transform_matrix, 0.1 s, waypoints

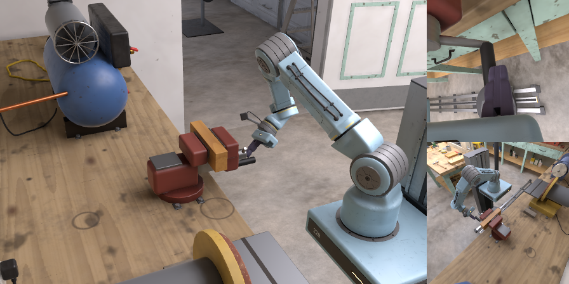R 204 -432 30, 77 20 -60, -1 -95 -32, 0. Base. Camera 855 759 888, -34 -78 -52, -92 40 1
matrix: 0.635 -0.005 0.772 0.204 -0.247 -0.949 0.197 -0.432 0.732 -0.316 -0.604 0.030; gripper: 0.000
base: 0.000 0.000 0.000

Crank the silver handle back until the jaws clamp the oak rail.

matrix: 0.641 -0.007 0.767 0.205 -0.245 -0.949 0.196 -0.410 0.727 -0.314 -0.610 0.008
